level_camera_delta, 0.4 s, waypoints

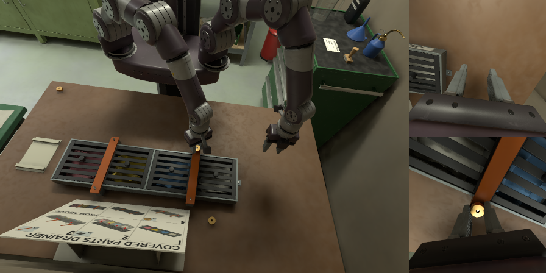R 29 741 407, 0 100 0, -87 0 -50, 27. L 310 666 376, 0 100 0, 100 0 -9, 42. Base. Camera 812, 7 85 53, 100 -8 0

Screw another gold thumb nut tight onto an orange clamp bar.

R500500499500591499490 L500500500500500500500 B500501500
